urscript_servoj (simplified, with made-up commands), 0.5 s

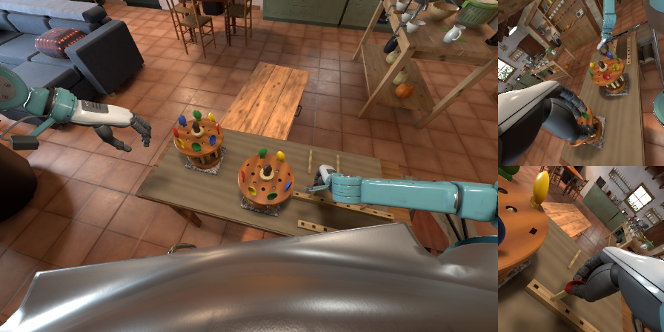R joints 32 62 -81 117 2 -67 102, 344 -311 170, 0 0 -100, 93 -37 0, 6, tips 15 37 124, 21 58 125, 4 58 125. L joints 44 60 -34 112 91 -76 -28, 408 249 425, 0 0 -100, -39 92 0, 28, tips 15 -25 125, 22 -68 126, 4 -68 125. Torso joints 520. Base. Camera 87 -9 783, 52 -7 -85, -13 -99 0
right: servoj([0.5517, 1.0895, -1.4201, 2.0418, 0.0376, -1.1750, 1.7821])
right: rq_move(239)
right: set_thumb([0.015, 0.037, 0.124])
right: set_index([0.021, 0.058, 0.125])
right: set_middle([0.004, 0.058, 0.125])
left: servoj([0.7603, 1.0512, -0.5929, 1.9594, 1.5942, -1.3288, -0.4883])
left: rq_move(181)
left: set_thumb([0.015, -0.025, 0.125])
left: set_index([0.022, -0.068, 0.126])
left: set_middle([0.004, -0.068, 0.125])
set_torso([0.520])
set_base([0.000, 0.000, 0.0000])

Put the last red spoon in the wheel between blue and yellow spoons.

right: servoj([0.6779, 1.1815, -1.3865, 2.1768, 0.2038, -1.0892, 1.4918])
right: rq_move(255)
right: set_thumb([0.016, 0.051, 0.120])
right: set_index([0.020, 0.049, 0.123])
right: set_middle([0.004, 0.053, 0.123])
left: rq_move(180)
left: set_thumb([0.015, -0.024, 0.125])
left: set_index([0.021, -0.068, 0.126])
